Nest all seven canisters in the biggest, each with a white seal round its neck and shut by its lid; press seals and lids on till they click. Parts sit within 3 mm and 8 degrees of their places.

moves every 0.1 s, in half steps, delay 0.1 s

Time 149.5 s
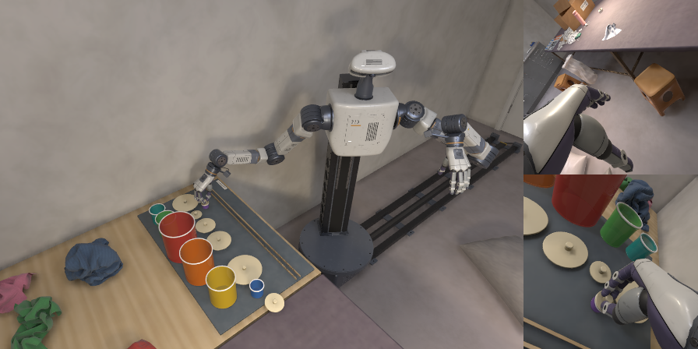C539 R426806577498600496422496438006t515536624i524555625m506559624r490543556l478542551e510780637 L677734523500600500494500600096t515512623i521394624m504394625r487393622l472396602e734738573

R500542503
R500542503
hold
hold
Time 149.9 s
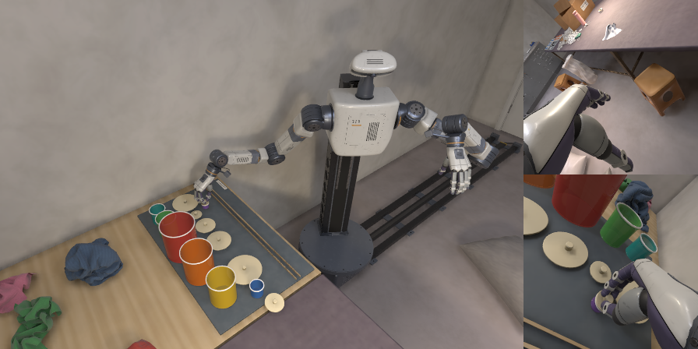C539 R426806577498600496422496438005t515536623i524555625m506559624r490543556l478542551e510781637 L677734523499600500494500600096t515512623i521394624m504394625r487393622l472396602e734738573

hold
R500522503
R502502499
R512480479
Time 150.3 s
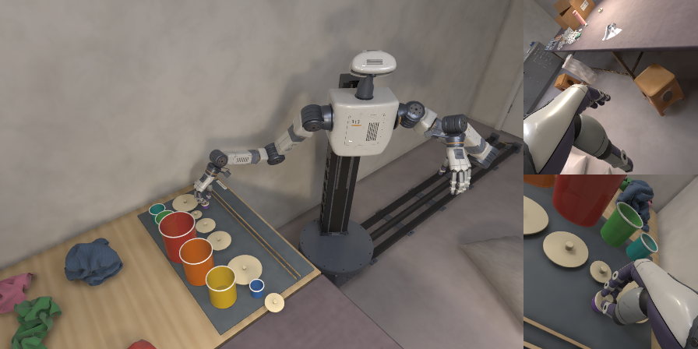C539 R426806577499600496422497438006t515536623i524555625m506560624r490543556l478542551e510780637 L676734523500600500494500600096t515512623i521394624m504394625r487393622l472396602e734738573

R526460454
R542454425500496500500
R552466408500494500500t501513496i498494498m500493498
R557478400500492500500
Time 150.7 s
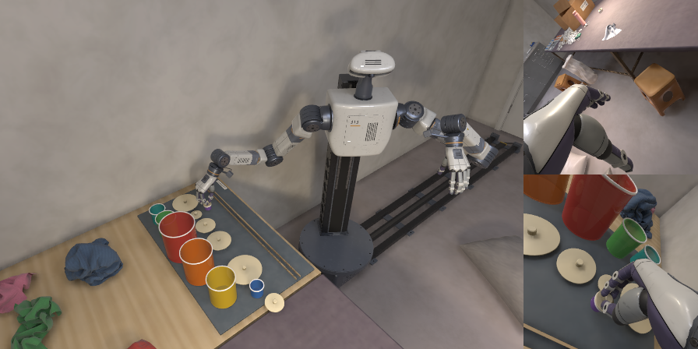C539 R433799563500600497423498436006t515536624i524555625m506560625r490543556l478542551e508781632 L676734523500600500494500600096t515512623i521394624m504394625r487393622l472396602e734738573

R555482399500492500500
R555482399500492500500t502515495i498492497m499492497
R558482399499492498500t501513495
R560484398499490498500
